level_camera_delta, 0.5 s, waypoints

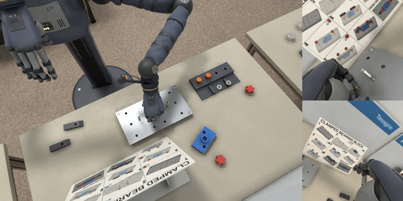R -295 421 321, 0 100 0, 26 0 -96, 96, tips 15 -12 123, 21 106 124, 4 106 125, -13 107 122, -28 104 102. L -42 780 276, 1 100 -6, -11 6 99, 0, tips 16 -38 124, 17 -57 125, 7 -45 63, -10 -43 56, -22 -42 51. Base. Camera 825, -5 91 41, 100 5 0

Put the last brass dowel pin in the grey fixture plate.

R500500500 L500506500500500500501t502490497i501510497m500501500r500501500l500500500
